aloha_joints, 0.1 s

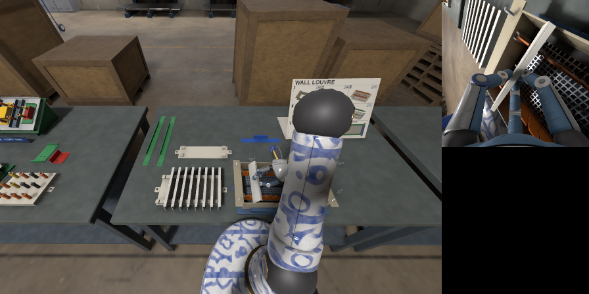R joints 4 32 -31 125 56 75 17, 384 -2 924, 1 73 -68, -1 -68 -73, 1, tips 0 -13 146, 5 2 146, -6 3 146. Torso joints 525. Base. Head 0 49. Camera 18 151 1547, 66 0 -75, 0 -100 0
[0.063, 0.554, -0.540, 2.174, 0.971, 1.308, 0.293, 0.00, 0.000, -0.013, 0.146, 0.005, 0.002, 0.146, -0.006, 0.003, 0.146, 0.525, 0.000, 0.000, 0.000, 0.002, 0.851]

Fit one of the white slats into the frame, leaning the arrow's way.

[0.058, 0.567, -0.528, 2.190, 0.993, 1.286, 0.275, 0.01, 0.000, -0.001, 0.140, -0.011, -0.007, 0.135, 0.010, -0.005, 0.136, 0.525, 0.000, 0.000, 0.000, 0.003, 0.850]
